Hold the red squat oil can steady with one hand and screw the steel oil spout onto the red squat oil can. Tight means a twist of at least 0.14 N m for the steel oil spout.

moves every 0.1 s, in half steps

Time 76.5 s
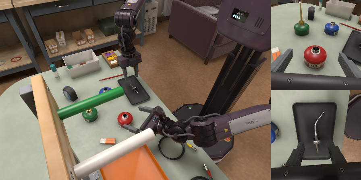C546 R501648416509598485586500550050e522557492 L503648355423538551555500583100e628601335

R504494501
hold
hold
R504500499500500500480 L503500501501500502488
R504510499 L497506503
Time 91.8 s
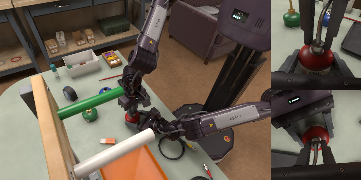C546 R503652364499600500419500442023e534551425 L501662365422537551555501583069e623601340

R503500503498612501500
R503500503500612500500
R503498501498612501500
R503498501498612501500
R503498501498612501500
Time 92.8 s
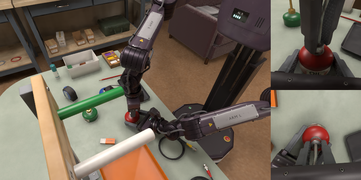C546 R503653363500600500496500600023e534560427 L500662365423537551555500583069e622600340

R501498504500612500500
R501498504500612500500e508508487
R501498504501612502500e508498491
R501498504501612502500
R501498504501612502500e510506492
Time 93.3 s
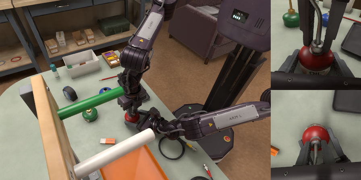C546 R503653363500600500586500551023e534561427 L500662365423537551555500583069e623601340

R504500505500612500500e508502491 L504498501
R503498503500612500500e510502492
R503498503501612502500e510504492
R504500505501612502500e508504491
R504498505500612500500
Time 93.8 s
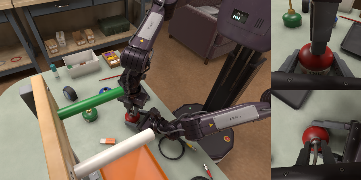C546 R503653363500600500586500450023e534561427 L501662365422537551555500583069e623601340

R504498505500612500500e508504491
R504500505500614500500
R503498503501610502500
R506500504501590502500
R506498504500566500540
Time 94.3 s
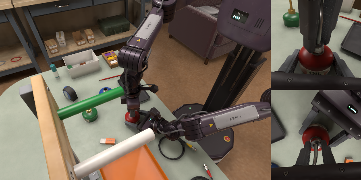C546 R502653363500600500508500400023e534563427 L501662365422537551555500583069e623601340

R506498504500538500540
R506498504500512500540
R506498504500500500540
R503498503500500500529
hold
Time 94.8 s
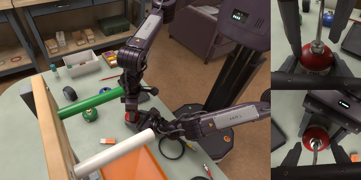C546 R503653363500600500497500400068e535564427 L501662365422537551555500583069e623601340

hold
hold
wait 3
R504494505500474500500
R504492505500444500500e504488492
R504492505500416500500e503478495
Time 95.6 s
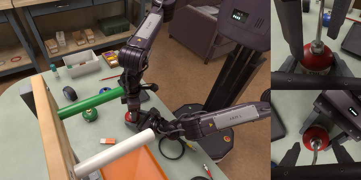C546 R503652363500600500526500403069e534563427 L501662365422537551555500583069e623601340

R504492505500398500500e501472491
R504494505500390500500e503476491
R503496503500388500500
R503498503500388500500
R503498503500388500500
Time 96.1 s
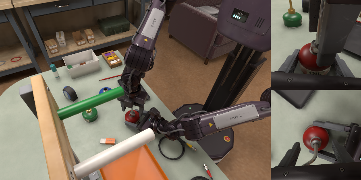C546 R503652363500600500597500476069e533556427 L501662365422537551555500583069e623601340

R503498503500388500500
R503498503500388500500
R503498503500388500500
R503498503500388500500e506496487
R503498503500388500500e508504491
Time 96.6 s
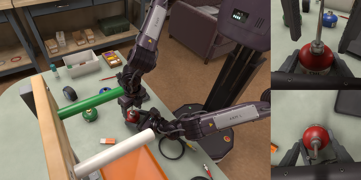C546 R503652364500600500567500574069e534551426 L501662365422537551555500583069e623601340

R503498503500388500500e508506493
R503498503500388500500e506506492
R503498503500388500500e504508494 Le491496505
R503498503500388500500e506508492
R501498504500388500500e504506494 Le489492506
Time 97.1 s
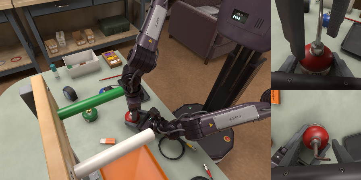C546 R503652364500600501467500594069e534551426 L501662365422537551555500583068e623601340

R503500503500388500500e506506492
R501498504500388500500e504506494 Le489494506
R503498503500388500500e506512494
R501496504498388501500
R504500505500388500500e504504492
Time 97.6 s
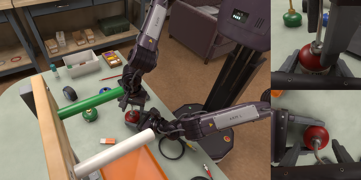C546 R503652364500600500401500516069e534550426 L501662365422537551555500583068e623601340

R503498501500388500500e508514491
R504500501500386500500e505512490
R503498503500388500500
R501500504500388500500
R503502503500390500476
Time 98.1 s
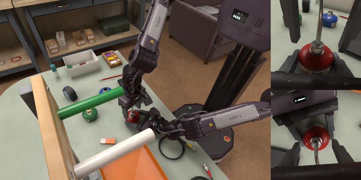C546 R503652364500600500439500421069e534549425 L501662365422537551555500583068e623601340

R503502503500410500500e509498489
R503502503500434500460
R501502504500464500460
R501500502500488500460
hold
